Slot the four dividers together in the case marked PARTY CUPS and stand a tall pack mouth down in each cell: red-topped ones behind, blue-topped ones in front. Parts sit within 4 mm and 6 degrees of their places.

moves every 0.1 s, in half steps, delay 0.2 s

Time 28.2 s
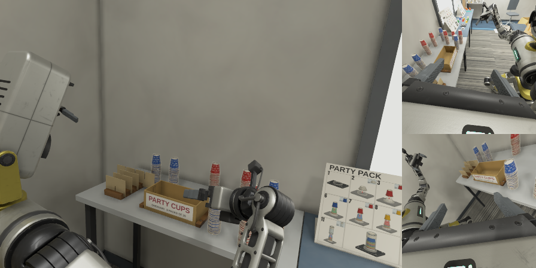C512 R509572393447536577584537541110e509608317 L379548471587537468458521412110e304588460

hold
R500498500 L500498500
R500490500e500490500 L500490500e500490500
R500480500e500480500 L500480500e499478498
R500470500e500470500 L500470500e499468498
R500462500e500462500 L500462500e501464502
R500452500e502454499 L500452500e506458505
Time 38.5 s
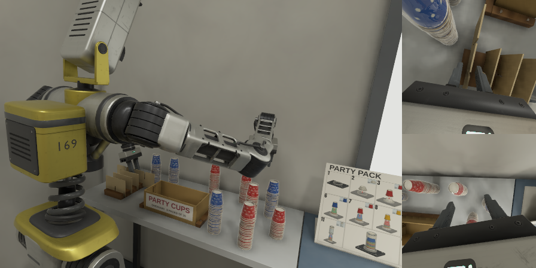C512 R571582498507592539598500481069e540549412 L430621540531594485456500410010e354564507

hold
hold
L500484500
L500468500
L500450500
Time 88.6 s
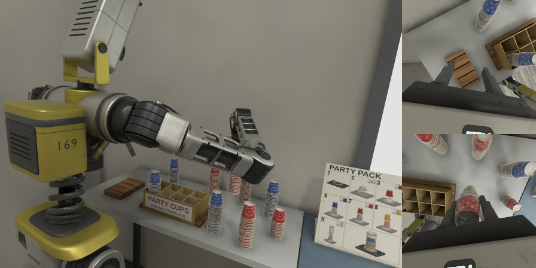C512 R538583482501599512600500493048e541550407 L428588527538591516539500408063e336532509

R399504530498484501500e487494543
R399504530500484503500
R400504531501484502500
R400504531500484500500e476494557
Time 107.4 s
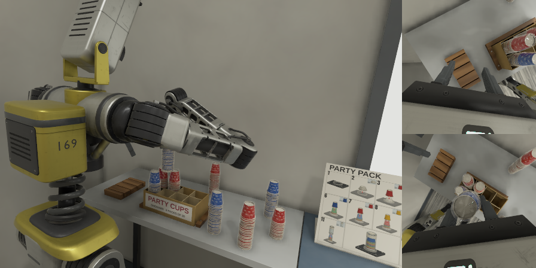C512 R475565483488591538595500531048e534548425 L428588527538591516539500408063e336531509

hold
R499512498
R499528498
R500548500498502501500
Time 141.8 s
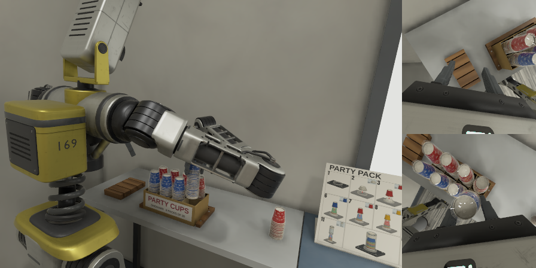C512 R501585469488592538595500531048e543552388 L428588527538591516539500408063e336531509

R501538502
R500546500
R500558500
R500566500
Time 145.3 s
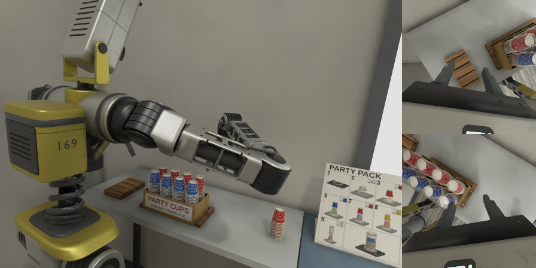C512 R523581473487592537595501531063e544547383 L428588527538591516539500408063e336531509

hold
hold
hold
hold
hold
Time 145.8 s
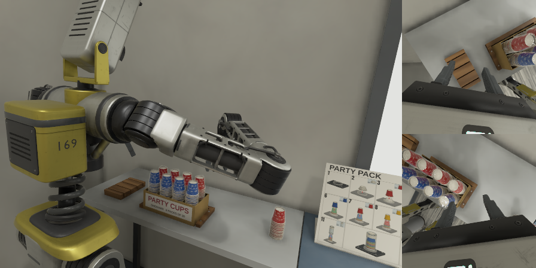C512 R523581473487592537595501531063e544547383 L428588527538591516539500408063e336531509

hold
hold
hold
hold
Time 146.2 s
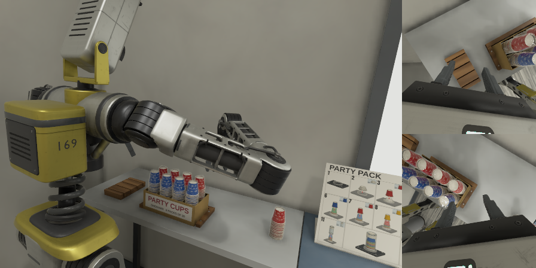C512 R523581473487592537595501531063e544547383 L428588527538591516539500408063e336531509

hold
hold
hold
hold
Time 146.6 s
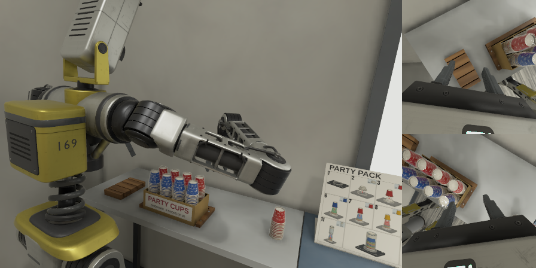C512 R523581473487592537595501531063e544547383 L428588527538591516539500408063e336531509

done
